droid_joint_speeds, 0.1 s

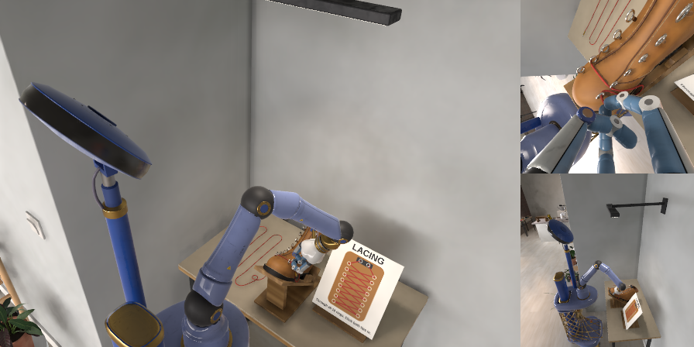R joints 2 33 -30 99 39 85 34, 448 -55 1044, -17 56 -81, 9 -81 -58, 10, tips 0 27 98, 7 0 134, -6 0 134. Torso joints 591. Base. Camera -470 -597 2174, 65 50 -57, 62 -78 2

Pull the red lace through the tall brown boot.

[0.09, 0.01, -0.03, -0.13, -0.06, 0.14, -0.02, 1.00, 0.000, 0.010, -0.002, 0.000, 0.000, 0.000, 0.000, 0.000, 0.000, 0.000, 0.000, 0.000, 0.00]
